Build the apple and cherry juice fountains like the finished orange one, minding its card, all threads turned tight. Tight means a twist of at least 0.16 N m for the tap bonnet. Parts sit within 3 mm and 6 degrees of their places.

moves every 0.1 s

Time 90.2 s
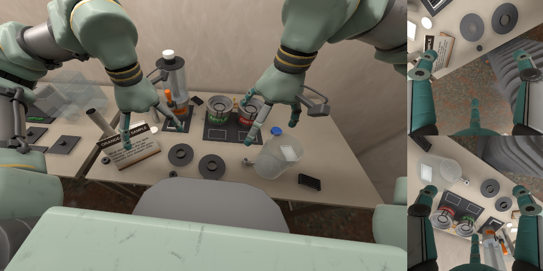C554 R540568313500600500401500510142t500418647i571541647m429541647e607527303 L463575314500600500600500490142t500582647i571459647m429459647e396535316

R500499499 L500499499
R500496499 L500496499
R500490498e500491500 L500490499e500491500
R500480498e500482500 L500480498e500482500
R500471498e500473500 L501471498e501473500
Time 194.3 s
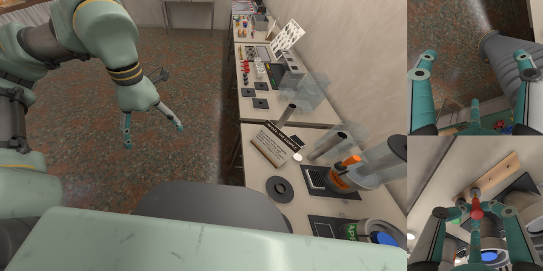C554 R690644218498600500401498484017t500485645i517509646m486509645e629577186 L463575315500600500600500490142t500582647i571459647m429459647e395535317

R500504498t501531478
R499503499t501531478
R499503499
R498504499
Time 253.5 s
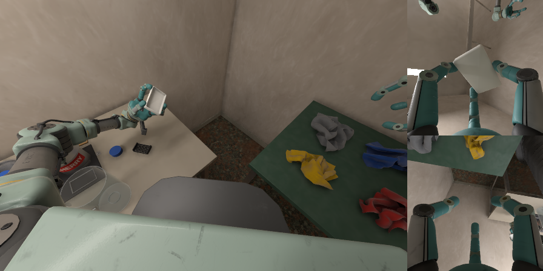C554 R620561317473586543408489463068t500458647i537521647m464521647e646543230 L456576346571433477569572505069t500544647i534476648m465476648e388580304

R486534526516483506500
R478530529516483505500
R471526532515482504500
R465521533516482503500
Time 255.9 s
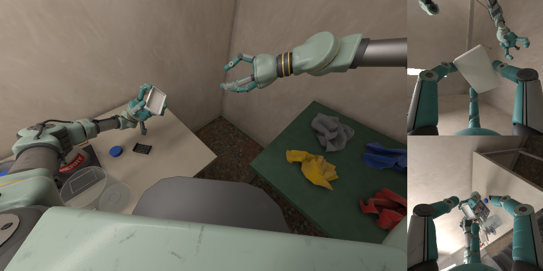C554 R522566357420549534510567426068t500458647i537521647m464521647e617517290 L456577346571433477569572505069t500544647i534476648m465476648e388580304

R466492493511490494500
R482495496
hold
R501499498
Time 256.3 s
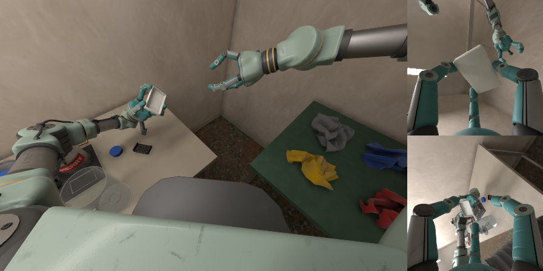C554 R511564356420551530523574437068t500458647i537521647m464521647e611513294 L456577346571433477569572505069t500544647i534476648m465476648e389580303

hold
hold
R501499499
R503498499
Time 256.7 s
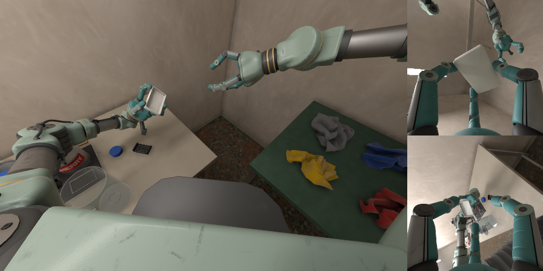C554 R511564356419551531523574436068t500458647i537521647m464521647e611513294 L456577346571433477569572505069t500544647i534476648m465476648e388580304

R507497499501500499500
R512495499502500498500
R518494499503501496500
R524492499503502495500
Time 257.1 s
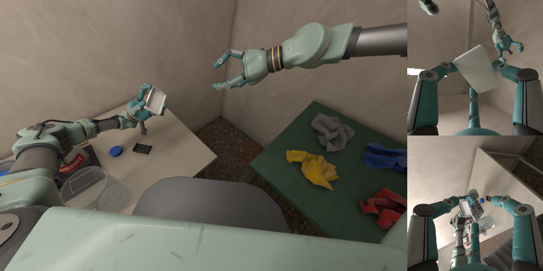C554 R515563356421552532524574438068t500458647i537521647m464521647e613512292 L456577346571433477569572505069t500544647i534476648m465476648e388580303

R530491499504502494500
R534489499504503493500
R539488497505503493500
R544485496506504492500
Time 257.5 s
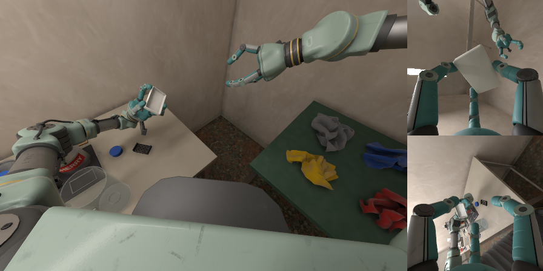C554 R526560356426556537528575440068t500458647i537521647m464521647e617508285 L456577346571433477569572505069t500544647i534476648m465476648e388580304

R549484494506504492500
R553483492506504491500
R556483489505505491500
R558482486505505491500
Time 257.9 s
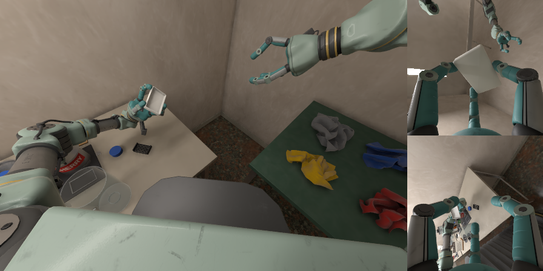C554 R546555354435561545533577445068t500458647i537521647m464521647e623504272 L456577346571433477569572505069t500544647i534476648m465476648e388580304

R559483483505506492500e519494456
R559484479505505493500e519497454
R558486476505505493500e518501453
R556488473504505494500e519508453
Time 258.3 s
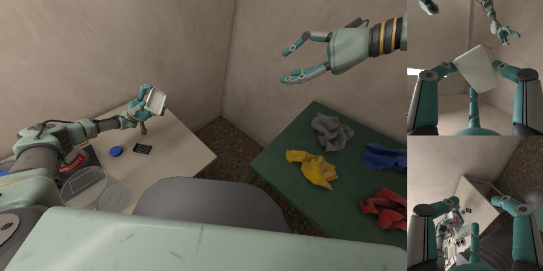C554 R566550348443563553536577448068t500458647i537521647m464521647e631503256 L456577346571433477569572505069t500544647i534476648m465476648e388580304

R553491471504505495500e518513454
R548494469503504496500e518518455
R543498468503502497500e517523458
R537502468503501498500e516528462
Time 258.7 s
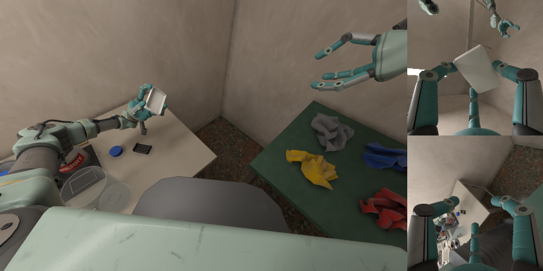C554 R583548338448563558537578449068t500458647i537521647m464521647e637509239 L456577346571433477569572505069t500544647i534476648m465476648e388580304

R531506469502500500500e515532466
R524509471502498500500
R517512473502496501500
R509514476502495501500
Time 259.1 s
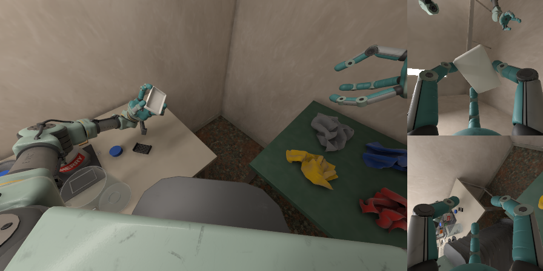C554 R591551329446560559537580452068t500458647i537521647m464521647e642522228 L456576346571433477569572505069t500544647i534476648m465476648e388580304

R502516479502493501500
R495516482502491501500e508540498
R489515484502490500500e507540503
R483515486503488500500e506540509
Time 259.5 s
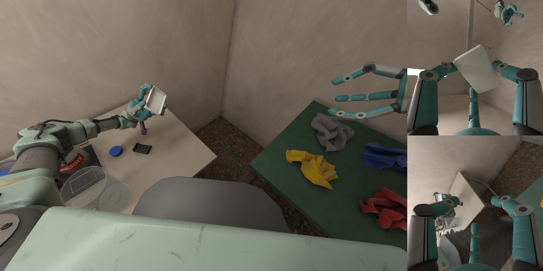C554 R589557324440558554541581459068t500458647i537521647m464521647e646536225 L456577346571433477569572505069t500544647i534476648m465476648e388581304

R479514489503487499500
R476512491503486499500e503539519
R473510492503486498500e502536526
R472508494503485497500e500530528 Le502500501
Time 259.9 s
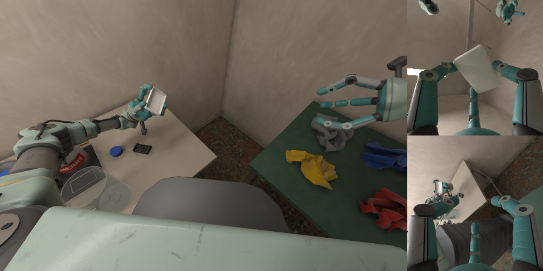C554 R581562321432557546548582469068t500458647i537521647m464521647e647549230 L456577346571433477569572505069t500544647i534476648m465476648e388581304

R470507495504485496500e499526530
R470505496504485495500e498522532
R470503496504485495500e496519535
R472501496504486495500e495512533
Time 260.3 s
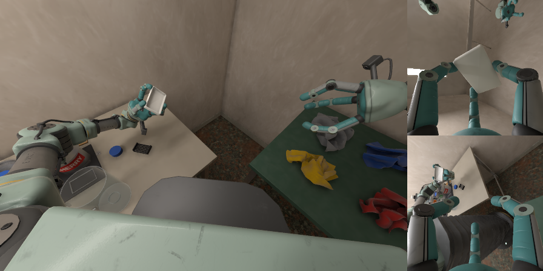C554 R571563320428559536557580482068t500458647i537521647m464521647e646555240 L456576346571433477569572505069t500544647i534476648m465476648e388580304

R473501496504487494500e494509533
R476500496504488494500e494505530
R478500497504489494500e494504529
R481499497503490495500e494501526
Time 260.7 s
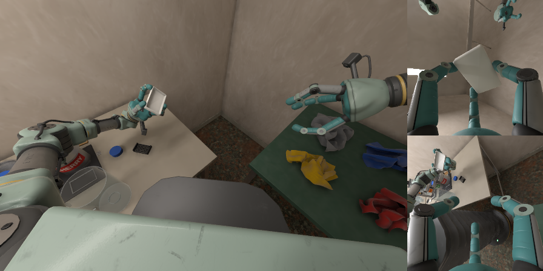C554 R563564318428563529564577494068t500458647i537521647m464521647e644557250 L456577346571433477569572505069t500544647i534476648m465476648e388580304

R483499497503491495500e494500524
R485498497503492495500e495497520
R488499497502494496500
R491498497502495497500
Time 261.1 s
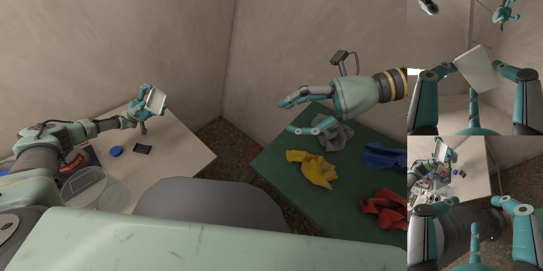C554 R559564318428565525568574502068t500458647i537521647m464521647e643557256 L456577346571433477569572505069t500544647i534476648m465476648e388581304

R494499497501497498500
R496499498
R498499498500499499500
hold
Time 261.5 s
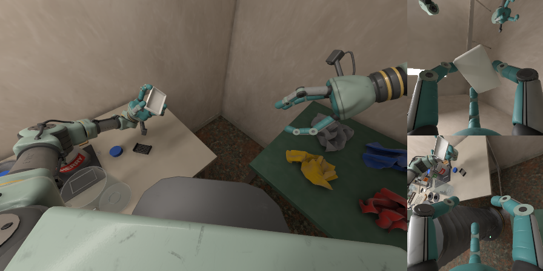C554 R557564317429567523569572504068t500458647i537521647m464521647e642557258 L456577346571433477569572505069t500544647i534476648m465476648e388581304

hold
hold
R487497503t500499500
R474495507
R459494512
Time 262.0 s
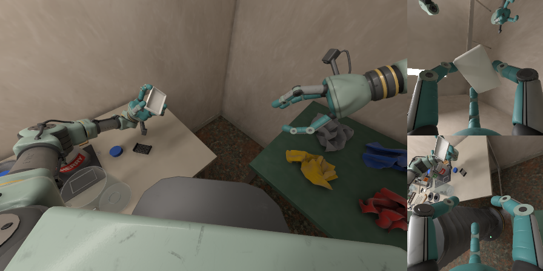C554 R554564319429567523569572504068t500458647i537521647m464521647e640557263 L456577346571433477569572505069t500544647i534476648m465476648e388581304

R449493515
R442493517
R438492518
R437492518
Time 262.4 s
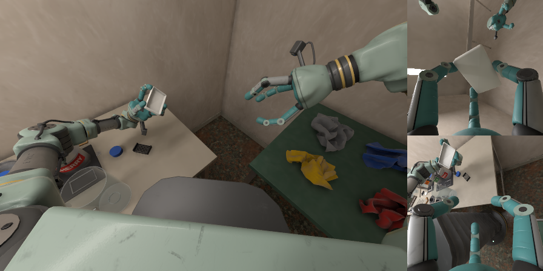C554 R536562324429567522569572504068t500458647i537521647m464521647e631558282 L456577346571433477569572504069t500544647i534476648m465476648e388581304

R437493518
R437495518
R437496518
R437497518
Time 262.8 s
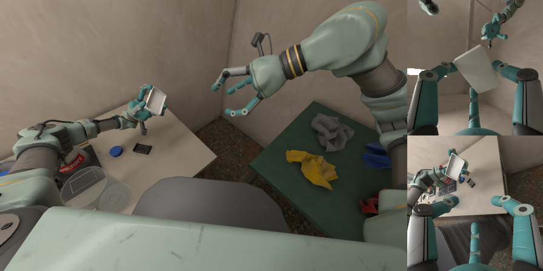C554 R514561331429567522569572504068t500457647i537521647m464521647e614555301 L456577346571433477569572505069t500544647i534476648m465476648e388581304

R437499518
R437501518
R438504518
R443508516
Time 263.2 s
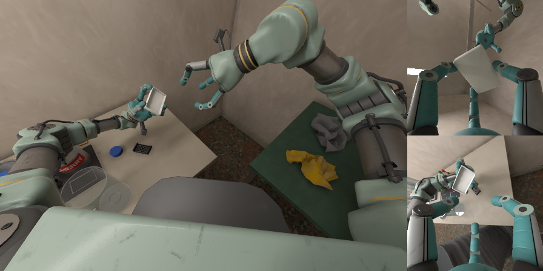C554 R493561338429567522569572504068t500457647i537521647m464521647e595553313 L456577346571433477569572504069t500544647i534476648m465476648e388581303

R450511514
R461513511
R471512508
R484509504
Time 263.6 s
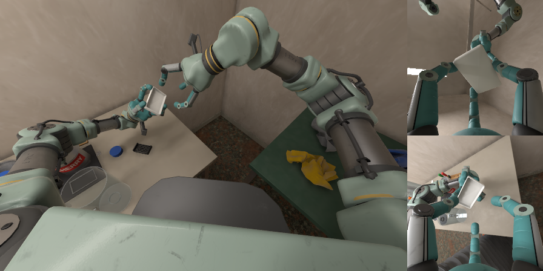C554 R477565343429567523569572504068t500457647i537521647m464521647e582554318 L456577346571433477569572505069t500544647i534476648m465476648e389581303

hold
hold
hold
hold
hold
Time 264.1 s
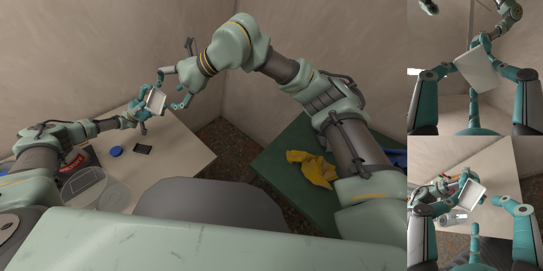C554 R475567343429567523569572504068t500457647i537521647m464521647e580555319 L456577346571433477569572505069t500544647i534476648m465476648e389581303

R501498499
R502498499
hold
R502498499
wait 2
Rt500490501
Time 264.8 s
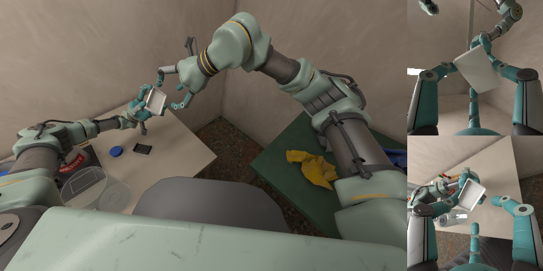C554 R476567343429567523569572504068t500457647i537521647m464521647e580555319 L456577346571433477569572505069t500544647i534476648m465476648e389581303

Rt500490501
Rt500490500
Rt500490500
Rt500490499
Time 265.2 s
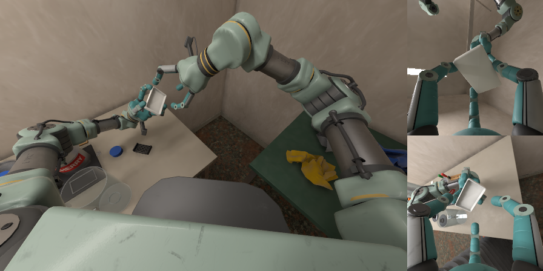C554 R476567343429567523569572504077t500445647i537521647m464521647e580555319 L456577346571433477569572505069t500544647i534476648m465476648e389581303

hold
hold
hold
hold
R494508498
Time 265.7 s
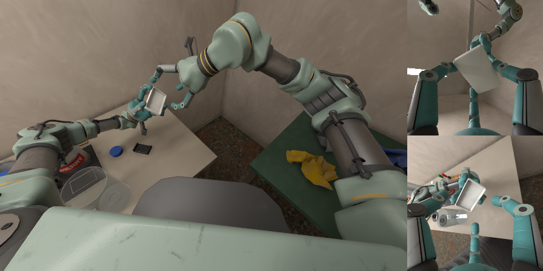C554 R476567343429567523569572504081t500438647i537521647m464521647e580555319 L456577346571433477569572505069t500544647i534476648m465476648e389581303

R487518497500499500500
R478528499
R475530503
R476526504501500500500
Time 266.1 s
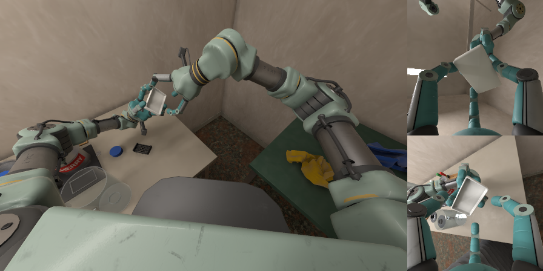C554 R471573343429567522569572505081t500438647i537521647m464521647e575560319 L456577346571433477569572505069t500544647i534476648m465476648e389581304

R481519504
R489510501
R496504500
hold
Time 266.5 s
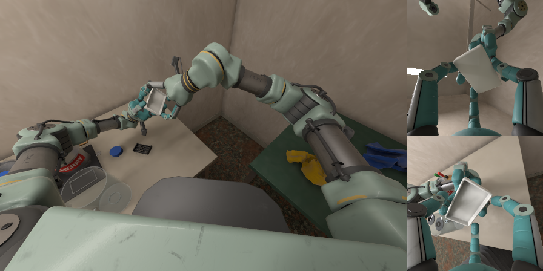C554 R464580345429567523569572505081t500438647i537521647m464521647e571563320 L456577346571433477569572505069t500544647i534476648m465476648e389580303

R501499499
hold
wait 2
R500499498
hold
